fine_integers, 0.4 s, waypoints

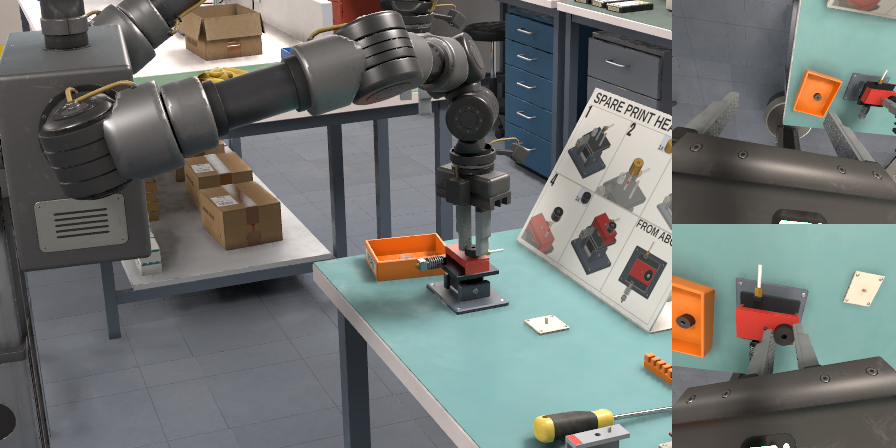R 624 -92 97, 0 0 -100, 48 -88 0, 24. L 620 204 260, 0 0 -100, 0 -100 0, 110. Camera 97 -1634 712, 19 92 -33, 98 -21 -5
62383,-9192,9691,30392,7790,33,2450,61954,20405,26029,31410,-2,4,11000

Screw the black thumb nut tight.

62291,-9162,9540,31143,-3819,37,33,61935,20420,26037,31410,-6,8,11000
